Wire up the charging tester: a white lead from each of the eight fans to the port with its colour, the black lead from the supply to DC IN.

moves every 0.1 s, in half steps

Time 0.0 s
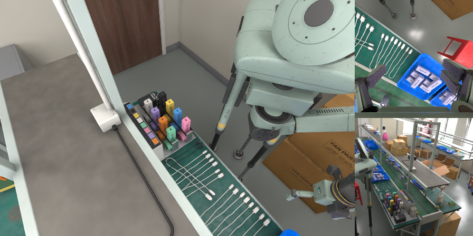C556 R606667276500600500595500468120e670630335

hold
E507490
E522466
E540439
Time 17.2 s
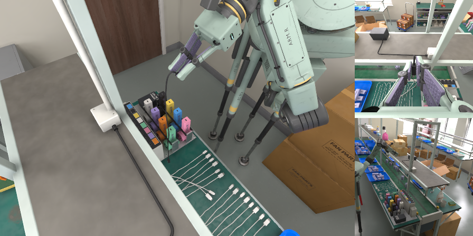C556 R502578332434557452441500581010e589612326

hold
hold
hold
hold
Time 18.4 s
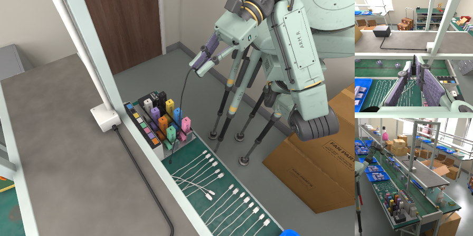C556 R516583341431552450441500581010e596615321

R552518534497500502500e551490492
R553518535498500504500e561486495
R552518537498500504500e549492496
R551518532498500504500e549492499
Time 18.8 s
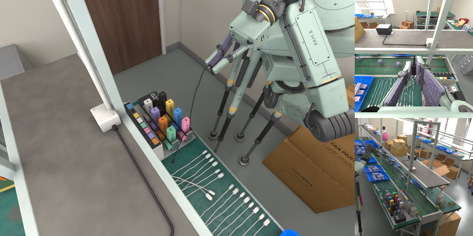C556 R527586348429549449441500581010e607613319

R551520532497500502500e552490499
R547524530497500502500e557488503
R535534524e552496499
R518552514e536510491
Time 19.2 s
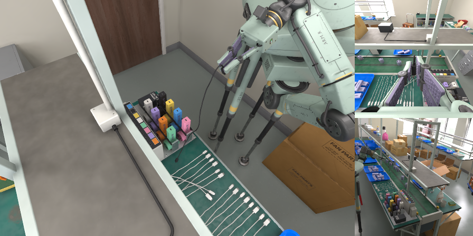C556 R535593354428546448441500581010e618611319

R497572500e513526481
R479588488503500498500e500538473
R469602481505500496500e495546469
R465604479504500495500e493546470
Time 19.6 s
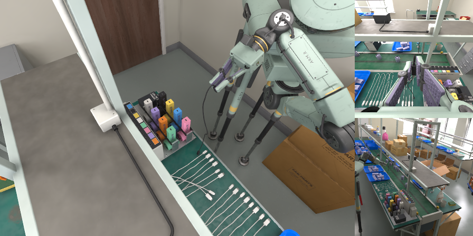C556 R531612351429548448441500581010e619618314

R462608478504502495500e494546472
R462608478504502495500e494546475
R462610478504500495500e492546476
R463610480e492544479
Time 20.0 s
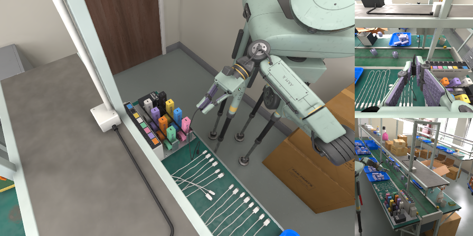C556 R523634347431552450441500581010e618627309

R463606480502500496500e490542480
R461606481504500495500
R458604486505500496500
R451600494505502496500
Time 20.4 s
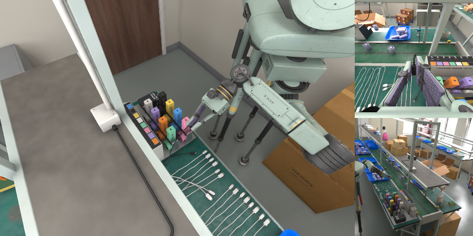C556 R514656343432554451441500581010e614635306

R441594504504502495500
R432584515502500496500
R424570531502500496500
R417556546502500496500
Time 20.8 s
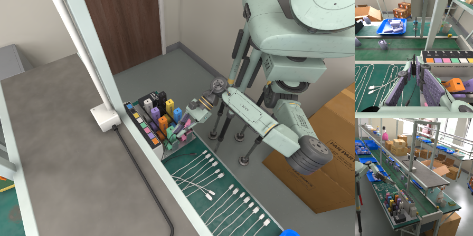C556 R500673347434558452441500581010e600639306

R413542561504500495500
R413530571
R419518579503500498500
R423510584503500498500
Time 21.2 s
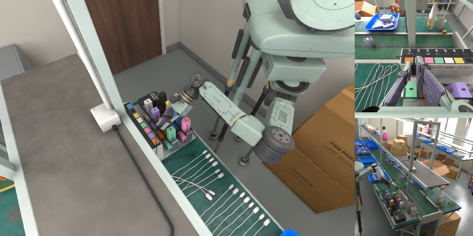C556 R483680362436561453441500581010e576640315

R425504590505500496500
R426502596505500496500
R429500596503502498500
R430500598502502496500
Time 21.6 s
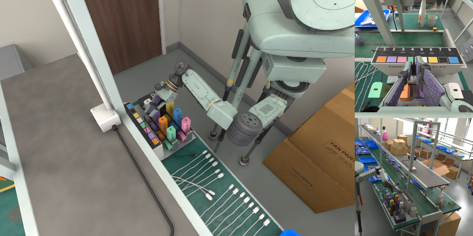C556 R468681381438564455441500581010e557640331

R429500596502502496500
R429500596503500498500
R431500595503500498500
R433502594503502498500
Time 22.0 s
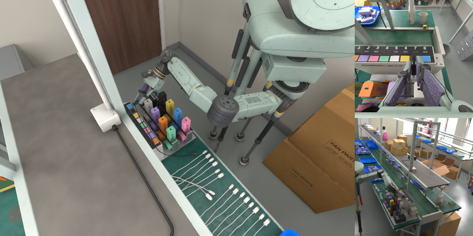C556 R453681401440567455441501581010e542642351

R434510593503502498500
R441522588505502496500
R451544578
R465564560503500498500
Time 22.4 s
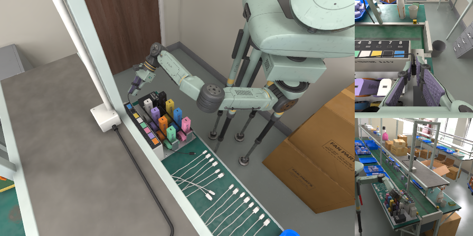C556 R442688418442569457441501581010e533647371

R482586543
R494600532503500498500
R501602522
R503590515
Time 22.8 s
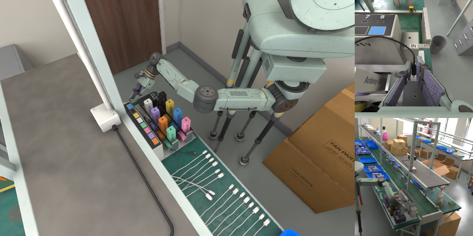C556 R441708424443571458441500581010e530657378

R503556508
R501520502
hold
hold
hold
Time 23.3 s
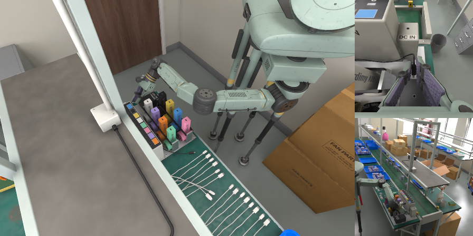C556 R441713425443571458441500581010e530661378

hold
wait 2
R498512501
R498522504
R505516506
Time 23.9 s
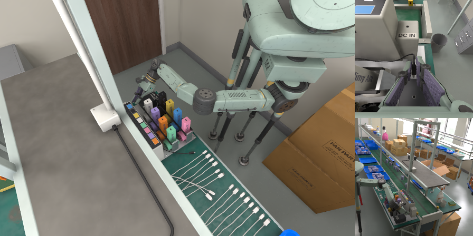C556 R441715425443571458441500581010e530662379

R511500509
R514490509
R519490516
R523490518
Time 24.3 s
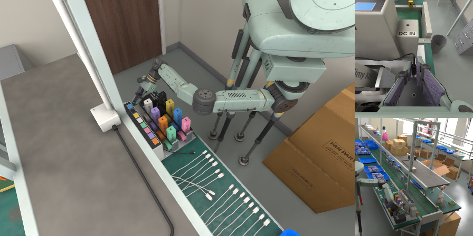C556 R442714426442569457441500581010e530661379

R525490521502502496500
R525488521
R525482521
R532480526502500499500
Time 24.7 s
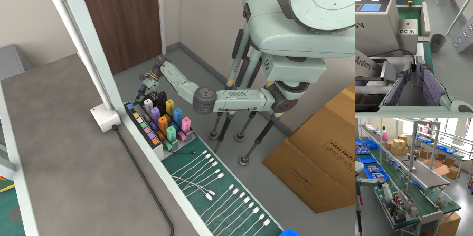C556 R446712430442570459442500581010e530660379

R531486522
R531498522498500501500
R526502518
R517504513
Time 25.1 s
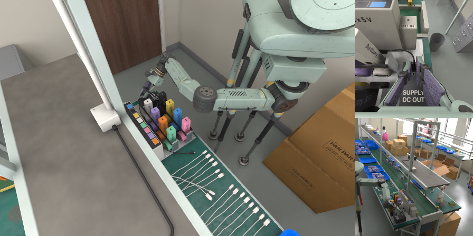C556 R453710434441569458442500581010e530659380

hold
hold
hold
R503504500497500510500
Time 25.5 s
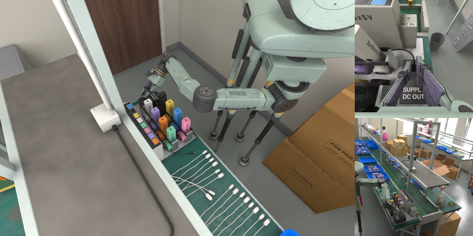C556 R453711434442570458441500581010e530659380

R504506502496500518500
R504506502496500515500
hold
hold
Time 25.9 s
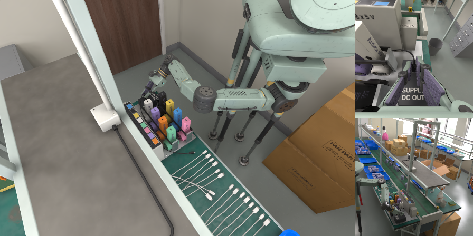C556 R454711435436563457441496581010e530659380

hold
R500504500
R500508500
R500510500
R500508500
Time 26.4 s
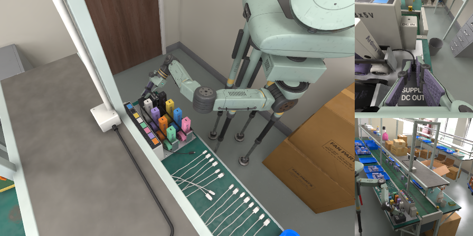C556 R454713435436563456441496581010e530660380

hold
R500506500
hold
hold
R502510499
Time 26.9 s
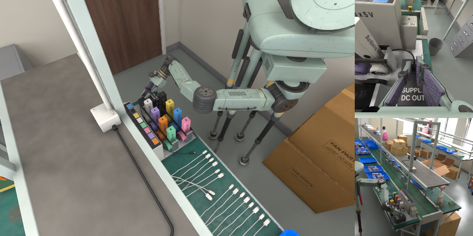C556 R454713435436563456441496581010e530660380

R502518499
R500522500
R500526500
R500532500
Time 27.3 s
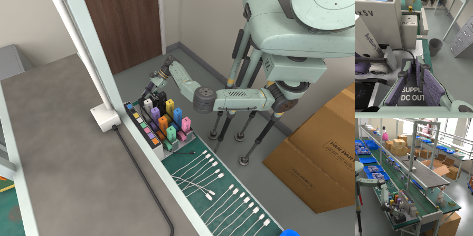C556 R454714435435562456441496581010e530661380

R500536500
hold
hold
R500514500
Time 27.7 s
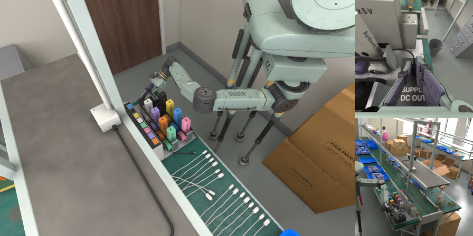C556 R454715435435562456441496581010e529662380

R500502500
R500498500
hold
hold
R500500500
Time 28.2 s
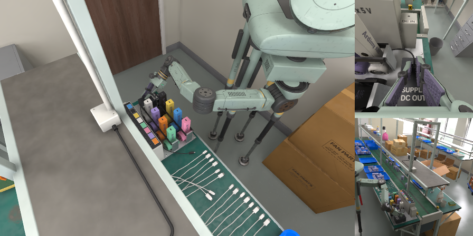C556 R454715435436563456441497581010e530661380

R500502500500500500510
R498504501500500500509
hold
hold
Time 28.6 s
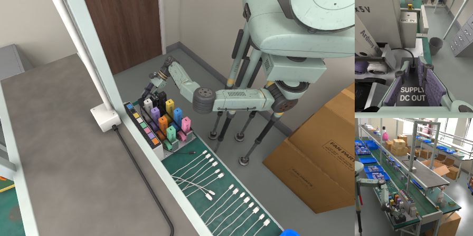C556 R454715435436563456442497581019e530662380

hold
hold
R512488506
R523474515
R531460522502500499500
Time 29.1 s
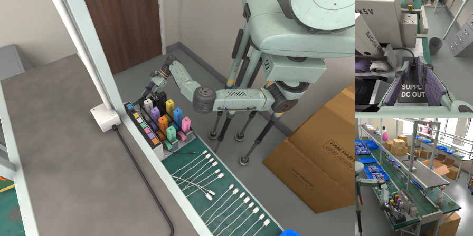C556 R456713436436563457442496581019e530660380

R531448522502502496496
R526432518502504493500
R522414513504506492500
R518404504506506488500
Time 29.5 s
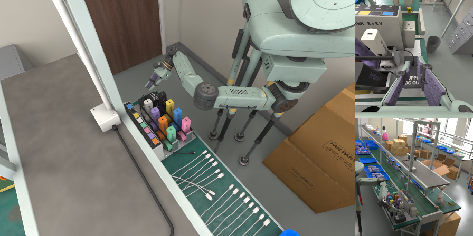C556 R462699440437567460444497583015e530653380

R517398493508508487500
R521404475509508486500
R532416459508508484500
R543434441508510484500
